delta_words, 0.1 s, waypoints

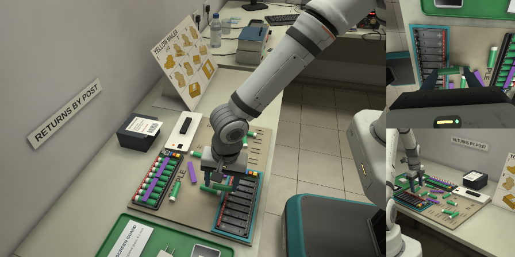R 50 579 415, -5 100 1, -98 -5 22, 64. Base. Camera 1408, -3 66 75, 100 5 0

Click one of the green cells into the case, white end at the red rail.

R right 72 away 46 tipaway 1 cw 7 tipleft 2 close 8 B500500500
